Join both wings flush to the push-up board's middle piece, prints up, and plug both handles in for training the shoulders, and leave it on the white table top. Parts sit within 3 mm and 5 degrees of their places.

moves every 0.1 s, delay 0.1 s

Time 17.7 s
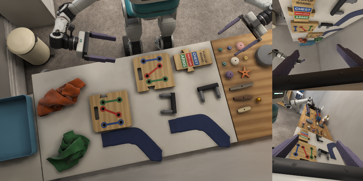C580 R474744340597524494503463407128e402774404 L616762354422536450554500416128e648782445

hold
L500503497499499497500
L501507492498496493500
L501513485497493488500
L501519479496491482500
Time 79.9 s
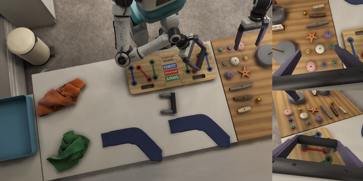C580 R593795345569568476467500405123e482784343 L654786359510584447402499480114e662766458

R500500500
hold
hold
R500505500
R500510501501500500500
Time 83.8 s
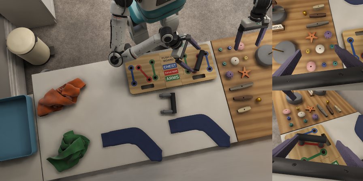C580 R583790342569567474465500406128e471781342 L654786359510584447402499480114e662766458

R461496451501506503500
R459497452501506503500
R456498455501507503500
R452497458501508503500
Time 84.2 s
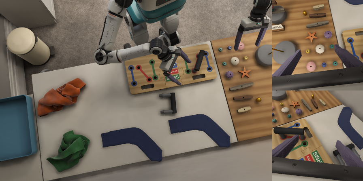C580 R564788320563571470456501410128e454772342 L654786359510584447402499480114e662766458

R449497463501508503500
R447497467502507502500
R446497471502507502500
R449497475501507503500
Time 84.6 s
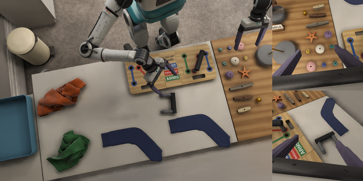C580 R542786303557574465446501416128e436763348 L654786359510584447402499480114e662766458

R461498481501505503500
R474499487501503502500
R486500493500502501500
hold
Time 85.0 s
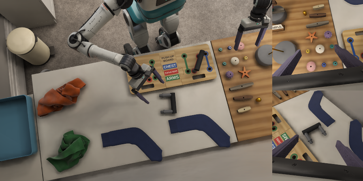C580 R524785294552577462440501420128e425754354 L654786359510584447402499480114e662766458

hold
hold
hold
B500500499
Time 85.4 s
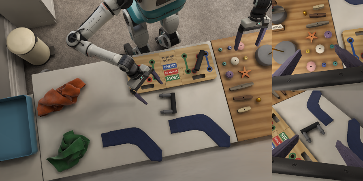C580 R523785293551576461440500420128e425753355 L654786359510584447402499480114e662766458

B500500492
B502500479
R499500500 L499500499 B505500464
B507500450
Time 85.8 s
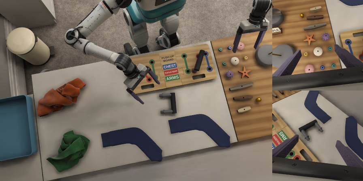C580 R516785294550577459436500423128e422754358 L651786353508584447401499485114e662766454

R499500500 B508499440
R498500500 B508499434
L499500499 B508500431
B508500431
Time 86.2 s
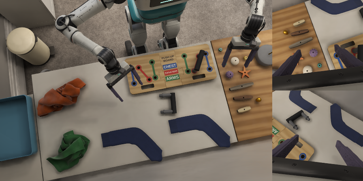C580 R489785296541576450423500437128e410753376 L632786328497585447400499504114e663767427

L500500500 B508499435
B508499442
B506500453
R501500500 L501500501 B504500466
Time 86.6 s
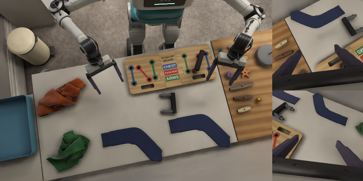C580 R463785303531576443412500453128e400753398 L609786307487585448403499523114e658767397

B502500480
R501500500 L501500501
R502500499 L502500501
hold
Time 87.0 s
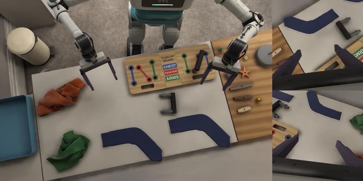C580 R456785306528576442410500457128e398753406 L603786303485585449404499528114e656767387

hold
hold
L495502497499505500514
L489505493497510501500
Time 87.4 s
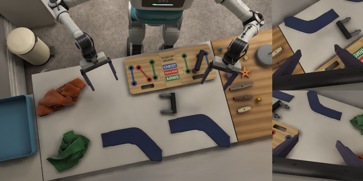C580 R457785306528577442410500457128e398754405 L604786304485584449404499528114e656766388

L481509489496516502500
L474511486494523503500
L469514483493528504500
L466515482493530505500
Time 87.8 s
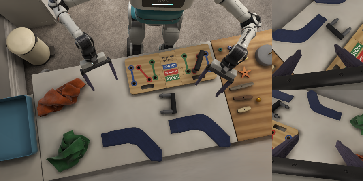C580 R457785306528577442410500457128e398754405 L594790298466580450417499556114e654769388

L465515482493531506500
L465515483494531507500
L466516484495531508500
L467515485495531508500
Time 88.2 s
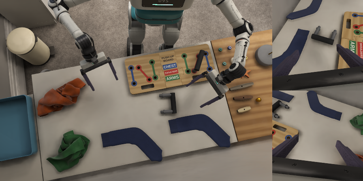C580 R457785306528577442410500457128e398754405 L578797290438571467452498588128e646775380

L469517487496528507500
L472518489498522506500
L478518493499514504500
L485516496499507501500
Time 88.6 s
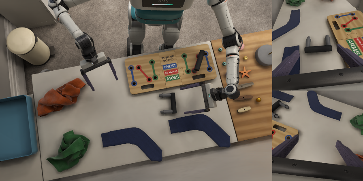C580 R457785306527577442410500457128e398754405 L565804285422562493490499599128e629775365

L494510498499503500500
hold
hold
L500500500
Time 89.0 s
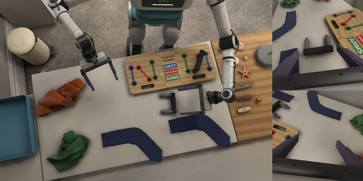C580 R457785306528577442410500457128e398754405 L562808284421561496495500600128e624775361

L499501500
L496507500
L493514499500499499500
L491516499
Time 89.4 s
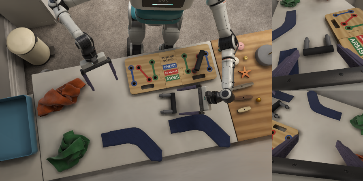C580 R457785306528577442410500457128e398754405 L561810284421561496494500600128e624776361

L491515499
L492514499
L492514499
L492513500
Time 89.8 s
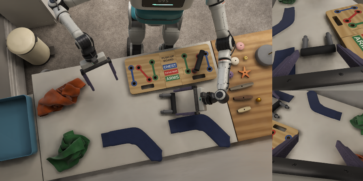C580 R457785306528577442410500457128e398754405 L557816284422562495494500600128e621778361

L493512500
L496507500
hold
hold
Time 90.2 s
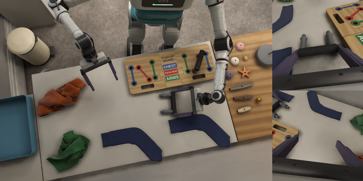C580 R457785306528577442410500457128e398754405 L554821284422562495494500600128e619779361

L500500500500500500482
L500500500
hold
hold
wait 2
